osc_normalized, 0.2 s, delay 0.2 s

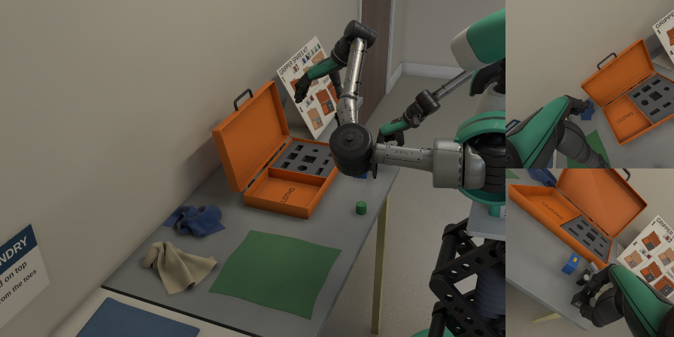R 363 -363 870, 1 -1 -100, 100 1 1, 15, tips 15 28 124, 24 57 126, 6 59 125, -10 43 56, -22 42 51. L 495 -53 1185, 0 -1 -100, -100 0 0, 96, tips 15 12 123, 21 -106 124, 4 -106 125, -13 -107 122, -28 -104 102. Base. Camera 25 1323 1838, 39 -77 -51, -91 -42 -6

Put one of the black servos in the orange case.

[0.135, 0.001, 0.060, -0.002, -0.003, -0.016, 0.99, 0.000, 0.000, 0.000, 0.000, 0.000, 0.000, 0.000, 0.000, 0.000, 0.000, 0.000, 0.000, 0.000, 0.000, 0.000, 0.000, 0.000, 0.000, 0.000, 0.000, 0.000, -1.00, 0.000, 0.000, 0.000, 0.000, 0.000, 0.000, 0.000, 0.000, 0.000, 0.000, 0.000, 0.000, 0.000, 0.000, 0.000, 0.000, 0.000, 0.000]
